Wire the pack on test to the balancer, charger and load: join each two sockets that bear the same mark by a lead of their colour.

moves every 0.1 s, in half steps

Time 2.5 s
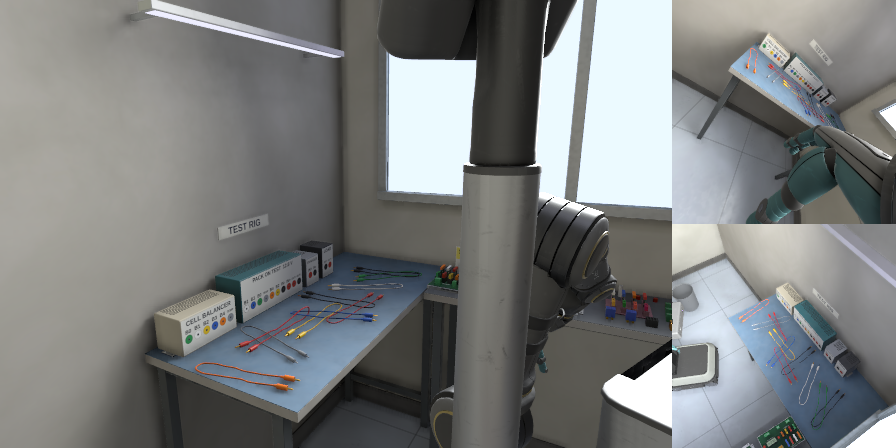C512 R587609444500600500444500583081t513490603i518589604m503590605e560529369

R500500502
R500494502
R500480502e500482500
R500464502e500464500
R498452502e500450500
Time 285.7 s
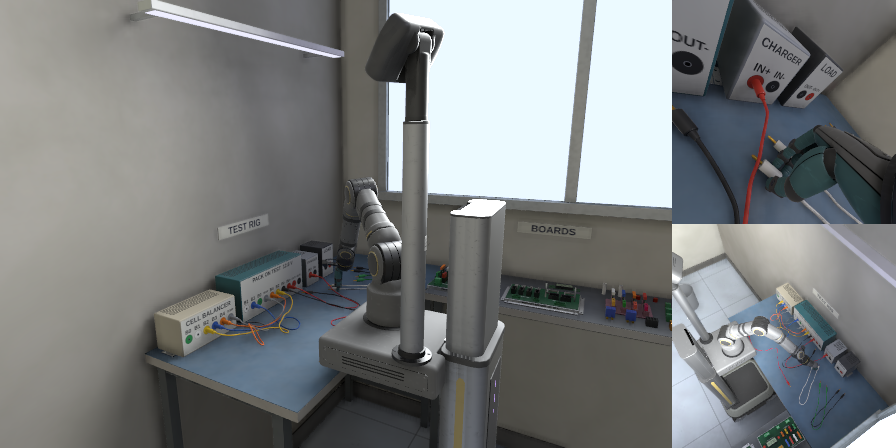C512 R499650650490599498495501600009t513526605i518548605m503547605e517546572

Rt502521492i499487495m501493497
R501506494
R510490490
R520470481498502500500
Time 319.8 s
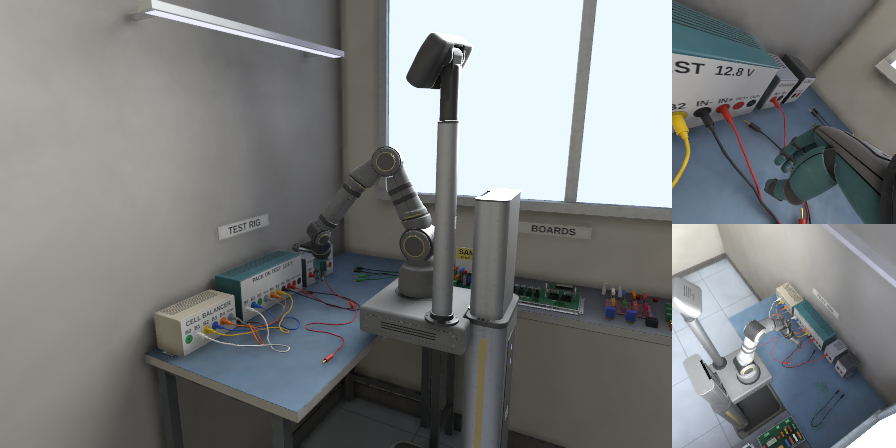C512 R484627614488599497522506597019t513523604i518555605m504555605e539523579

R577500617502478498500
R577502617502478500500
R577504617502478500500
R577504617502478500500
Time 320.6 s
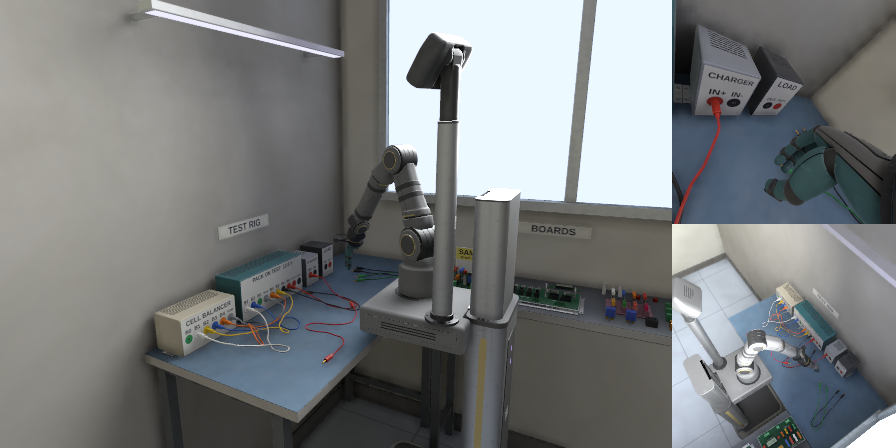C512 R511629655490599495494504600019t513523604i518555605m504555605e549523588

R570512610502478500500e529524568
R567514603502478500500e563530578
R565516601502478500500e604542590
R567518603502478500500e637560589
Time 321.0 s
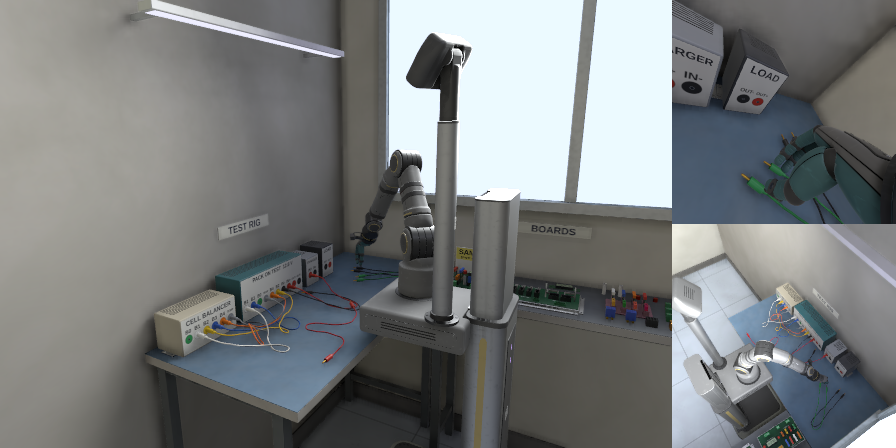C512 R523632673490599494480504598019t513523604i518555605m504555605e558528602

R563520592502478500500e635570575
R550520572502482500500
R533520544502486500500
R518518524502490500500
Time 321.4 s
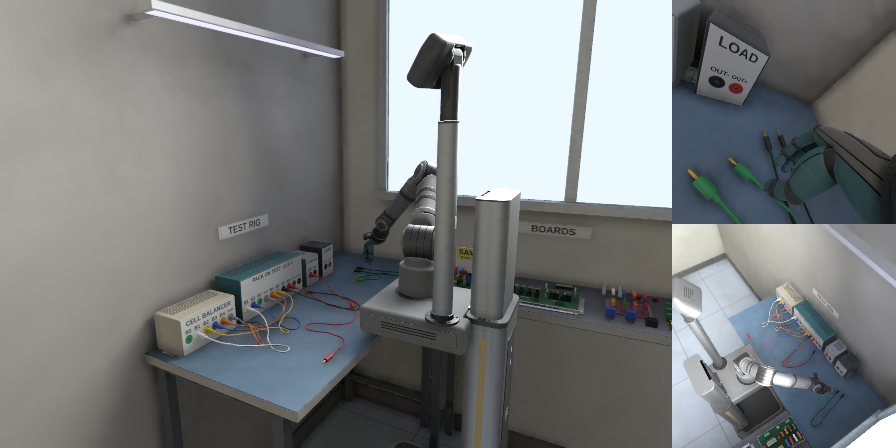C512 R532636687491599494469503595019t513523604i518555605m504555605e578540613

R508514510
hold
hold
R498500500
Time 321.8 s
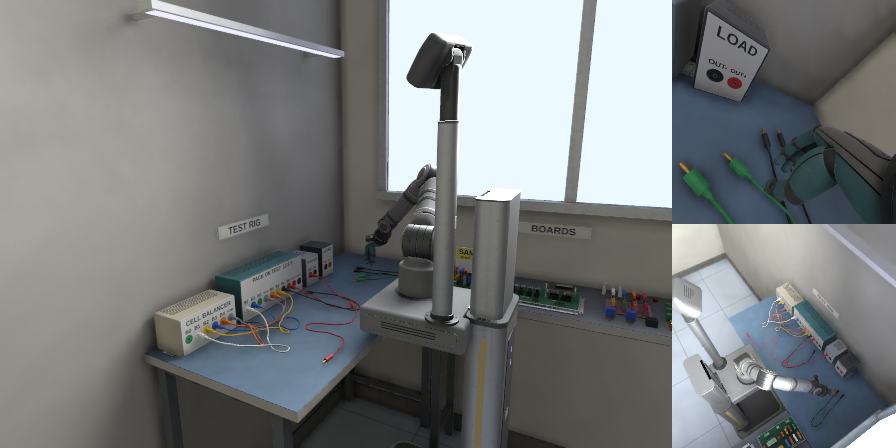C512 R533638688491599494467502594019t513523604i518555605m504555605e580542614

hold
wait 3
R496500499
hold
hold
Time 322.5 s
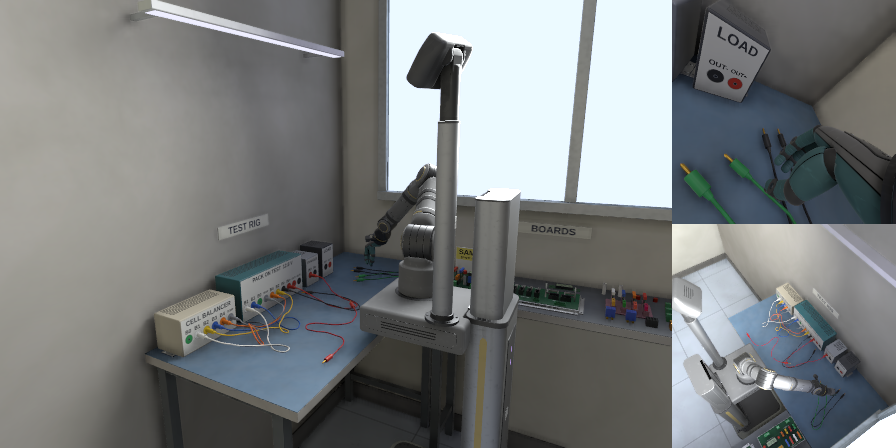C512 R533638688491599494467502594019t513523604i518555605m504555605e579542614

hold
R489512496
R477526492
R466542488
R464548487
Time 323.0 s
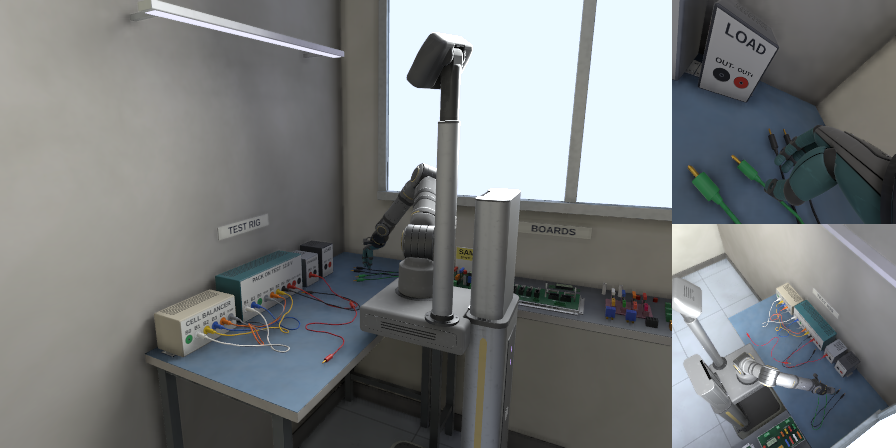C512 R530642687491599494467503594019t513523604i518555605m504555605e573541616

R471546491
R483538495
R492530499500500500500
R498524500
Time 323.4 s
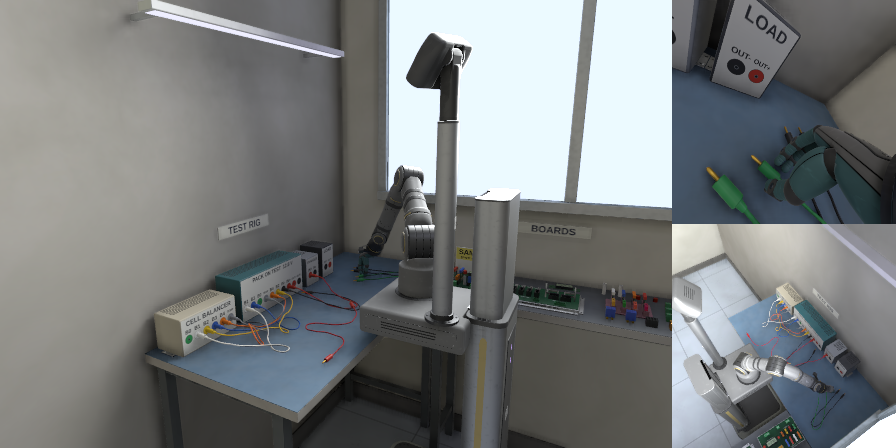C512 R526649686491599494467503594019t513523604i518555605m504555605e560542618

R500516500
hold
hold
hold
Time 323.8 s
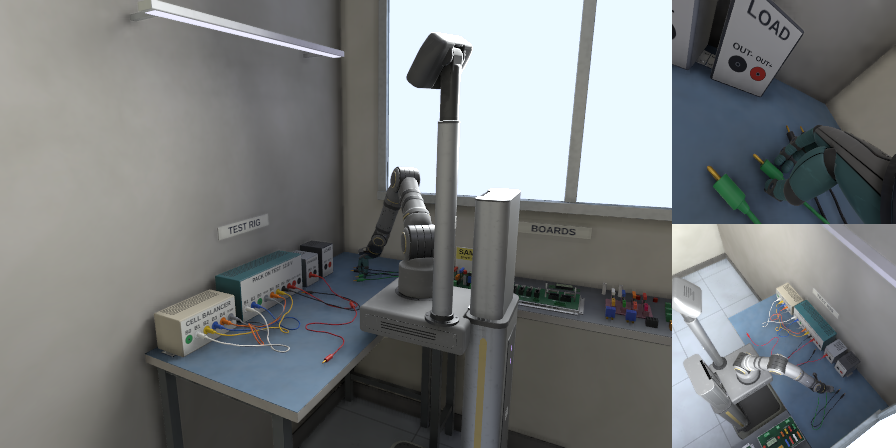C512 R526650686490599495466502594019t513523604i518555605m504554604e558543618

Rt500505500i500496500m499498501
hold
Rt500505500i500496500m500497501
Rt500505500i500495500
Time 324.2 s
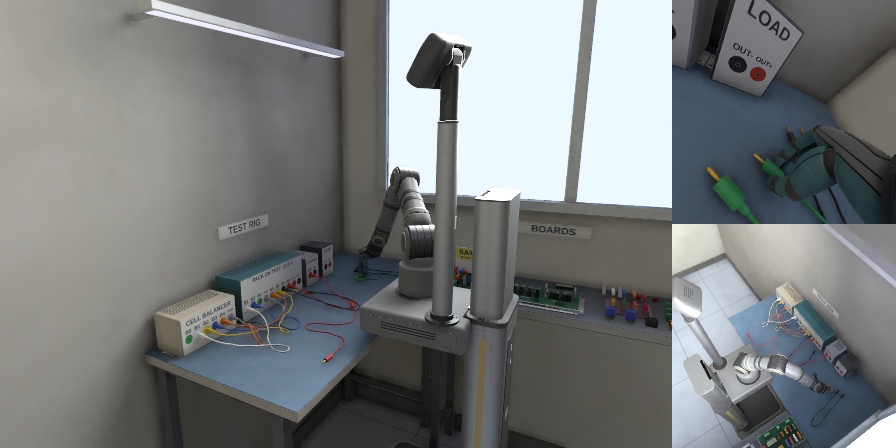C512 R526650686490599495466502594012t513528605i518551605m504553604e558543618

Rt500503500m500497501
Rt500499500i500501500m500497501
Rm500496501
hold
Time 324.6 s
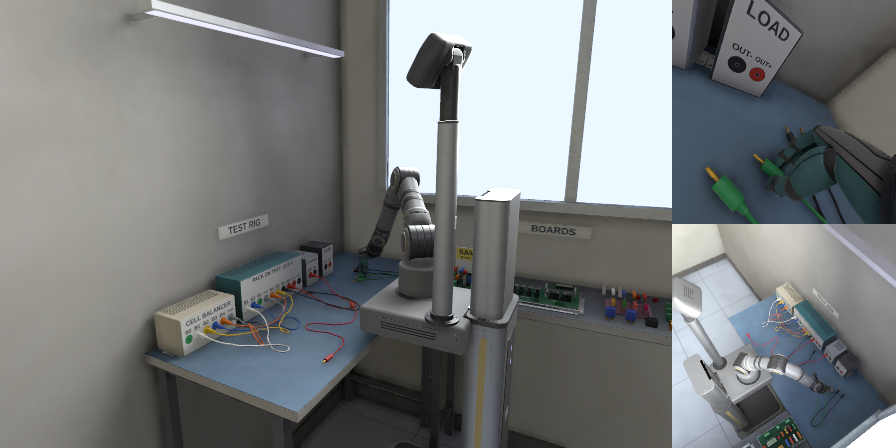C512 R526650686490599495466501594012t513527605i518551606m504552605e558543618

Rm500496501
Rm500495500
Ri500499500
Rm500495500
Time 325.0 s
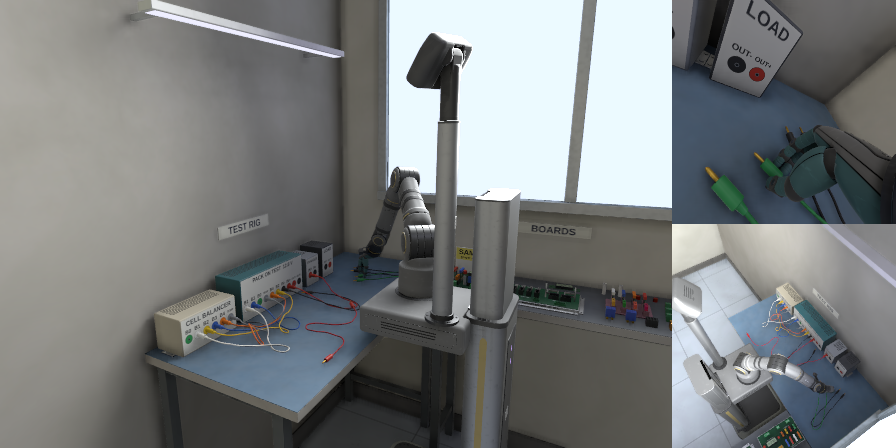C512 R526650686490599495466501594012t513526605i518552605m504550605e558543618

Rt500504499i500498499m500499500
Rt501512497i499493498m500497499
Rt502519493i499489496m500495497
Rt502520492i499488495m500493497
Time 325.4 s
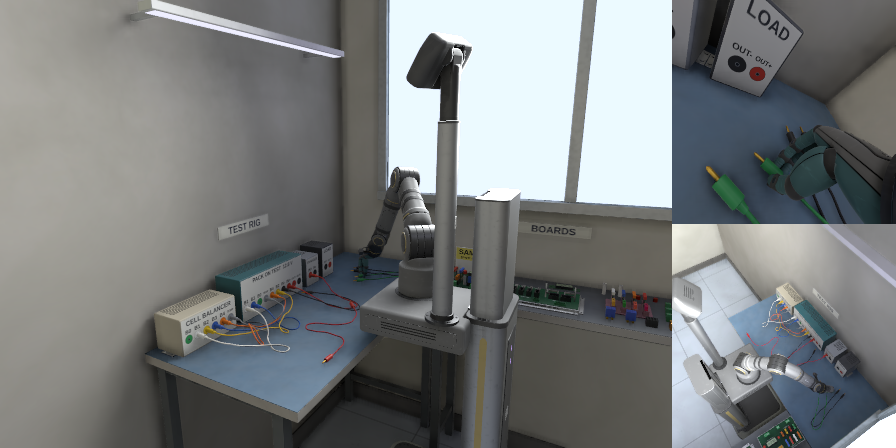C512 R526650686491599495466502594007t513530604i517550605m504549604e558543618

R507500497i500488495
R516482499
R534452504498504502500m500493498
R553418511499512506500t501514495i499489496m500494498
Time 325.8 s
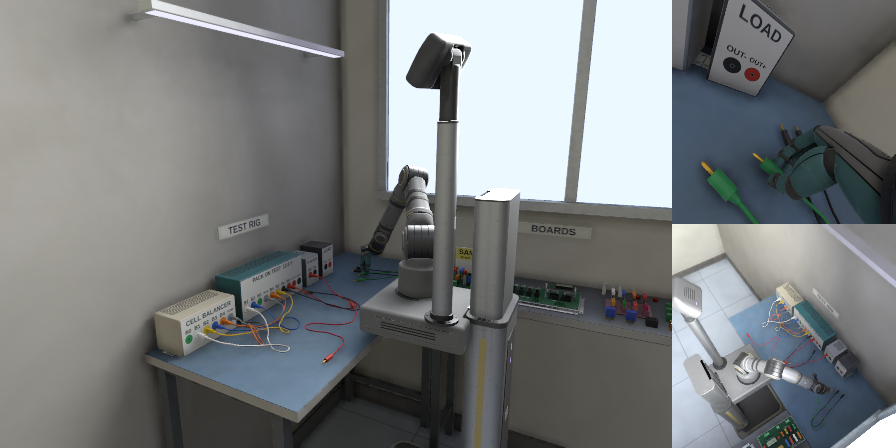C512 R529646686490599494468503595006t513530604i519550605m503549605e565542617

R570396517502520511500t501511496i499491497m500495498e640484454
R580390518503526515500t501513495i498490496e614480441
R584396517503532517500t502516494i498489496m500494497
R588400518503536519500t502518493i499488495
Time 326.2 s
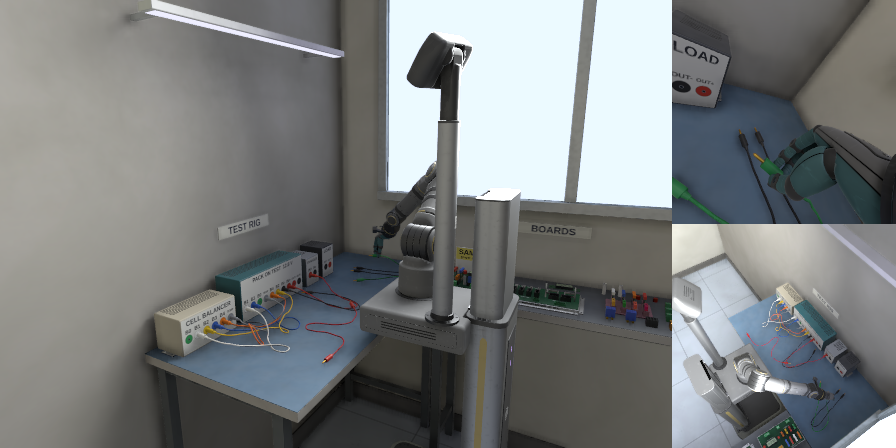C512 R541629689482598497481499598007t512530604i517550605m503549605e586538608

R586406517505538519500
R584412517507540519500
R580416516509540520500
R578418516511542520500t502512496i499492497m501496498
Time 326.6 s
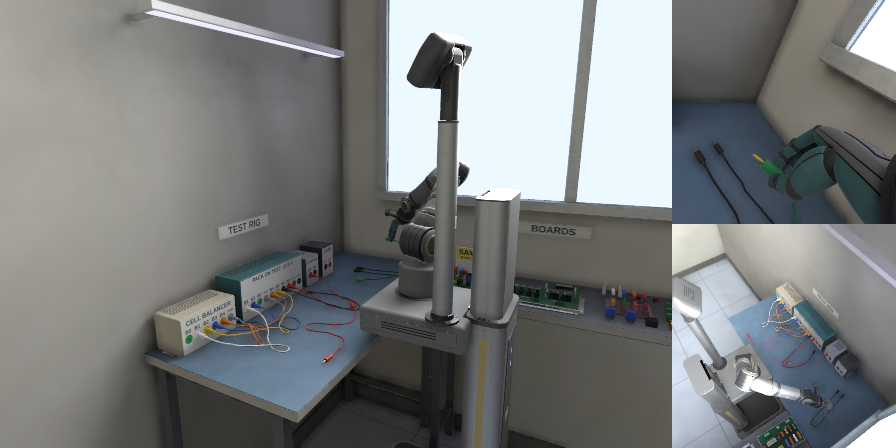C512 R558611693470595508508494599006t512530604i518549605m503548605e592533597

R575418513513542519500
R573416513513542519500
R569412512513540517500
R567408512515540517500
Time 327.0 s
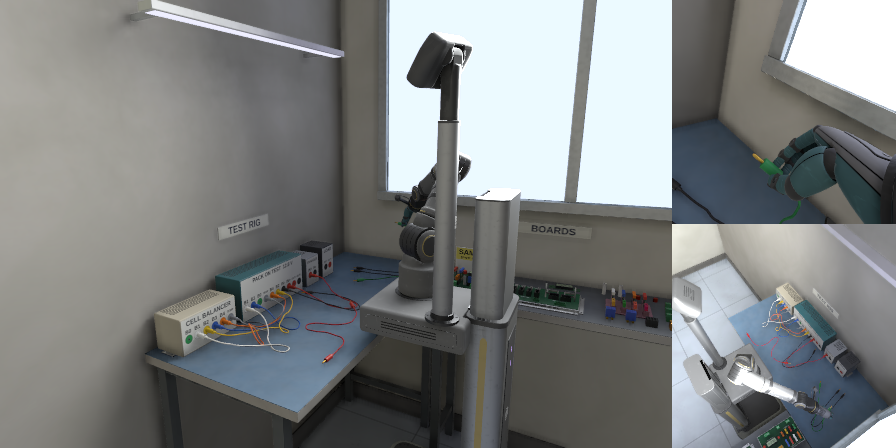C512 R571596695463590524534489593007t513529604i518549605m504549604e590528588

R565402512516540515500
R563396511518540515500e469476460
R559390510518540513500e464478463
R555386510518538511500
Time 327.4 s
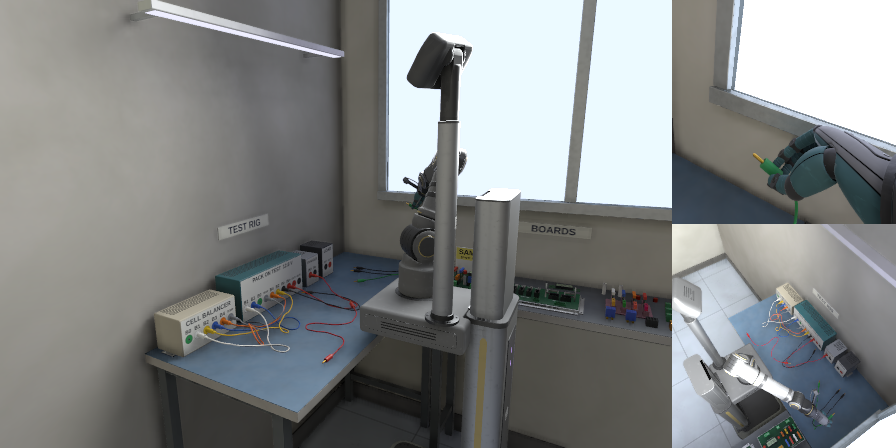C512 R582577698464583542557484581007t513529604i518549605m504549604e585524581

R549380511519536509500
R545376510517532507500t502515495i499491497
R537374507515528505500t502516494i499489496m500495498
R533372506513526504500t502518493i499488496m500494498
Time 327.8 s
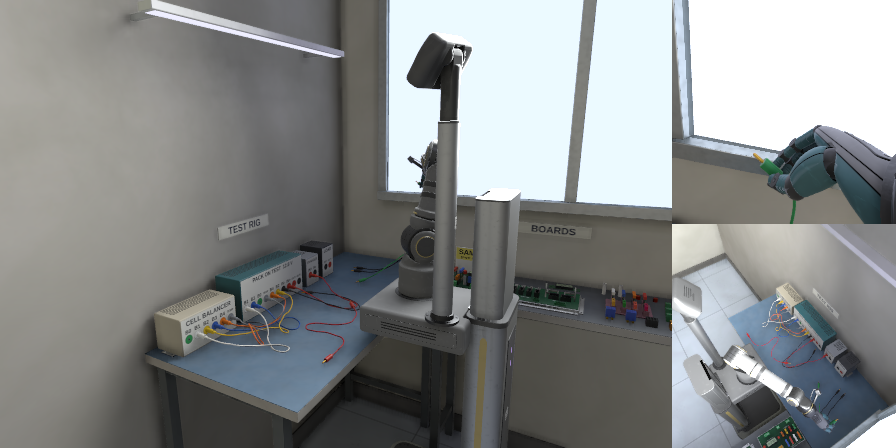C512 R590555699470577557572479566007t513530604i518549605m503549605e577520577

R528370505514524502500i499488495
R523368506512522502500
R517368505512518502500
R513368504510516502500e517506517
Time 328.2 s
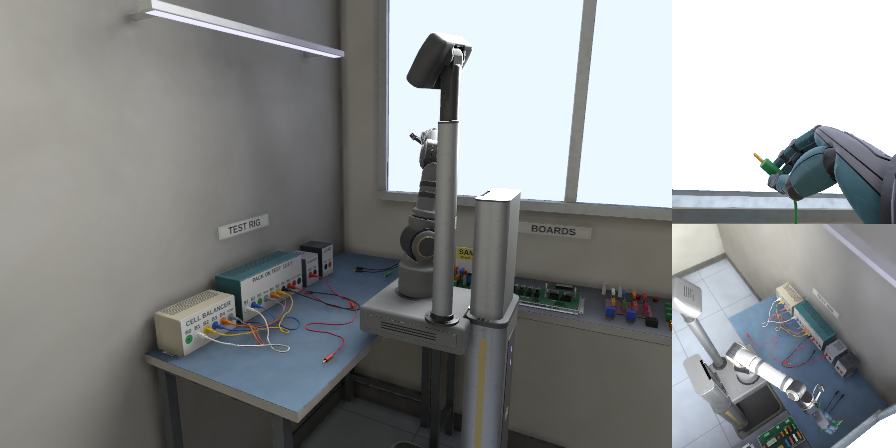C512 R595532701476572566580476555006t512530604i517549605m503548605e574520577

R510368502508514501500
R508366501506512501500
R504380503506508501500
R502402502504506499500
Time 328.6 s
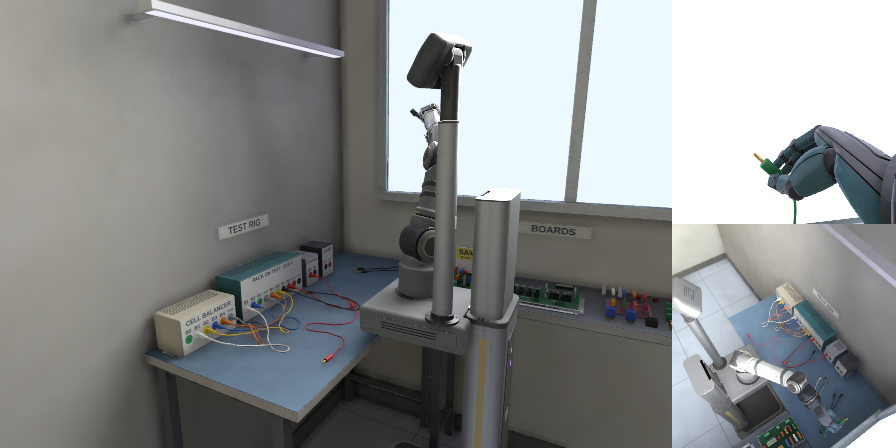C512 R596509701480569570584475549006t512530604i517549605m503548605e578522584

R500436502
R500466502
hold
hold
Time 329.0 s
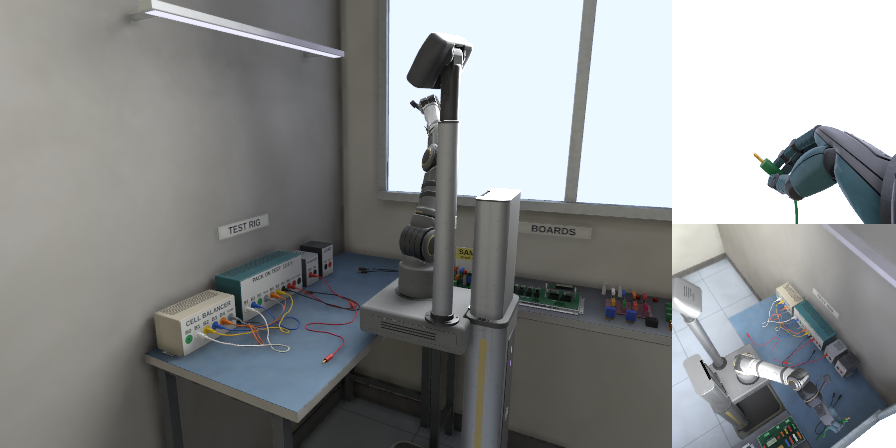C512 R596503701481569570584474548006t512530604i517549605m503548605e579524590

Rt502512496i500492497m501496498
hold
hold
hold
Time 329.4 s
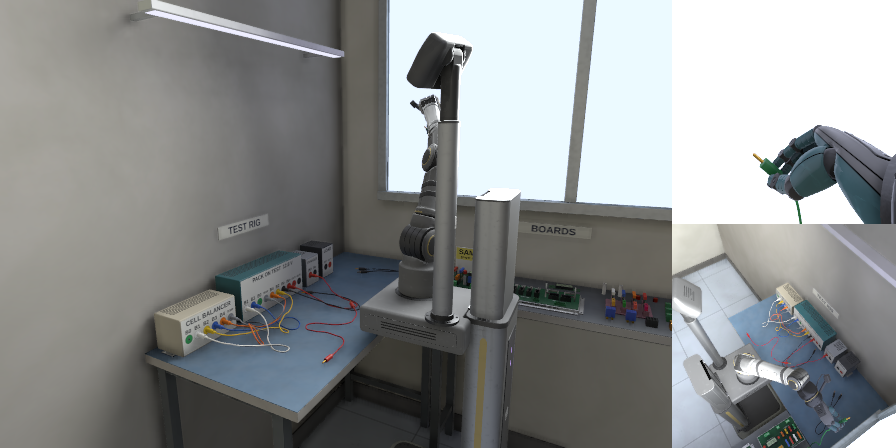C512 R596503701481569570584474548007t513529604i518549605m504548605e579524590

R496500501
hold
hold
hold
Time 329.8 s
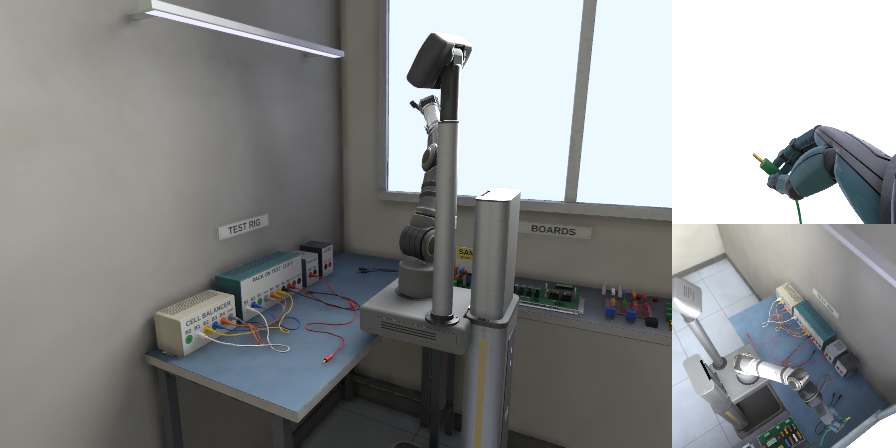C512 R596503701481569570584474548007t513529604i518549605m504548605e579524590

hold
hold
hold
hold
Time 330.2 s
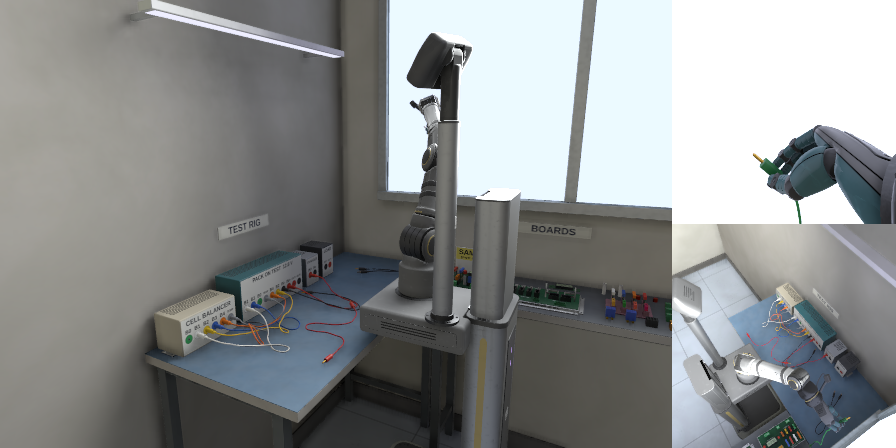C512 R596503701481569570584474548007t513529604i518549605m504548605e579524590

B500508500
B500522500
B501537500
B501544500
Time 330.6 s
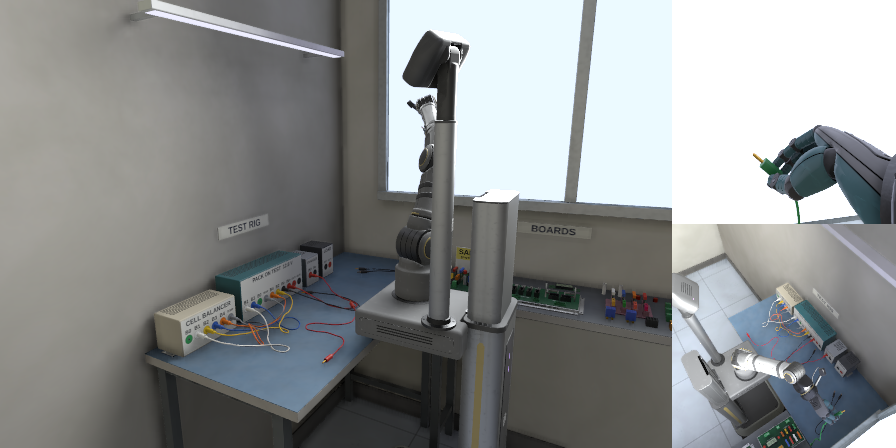C512 R593503695481569570584474548007t513529604i518549605m504548605e575524583

B501541499
B501529499
hold
hold
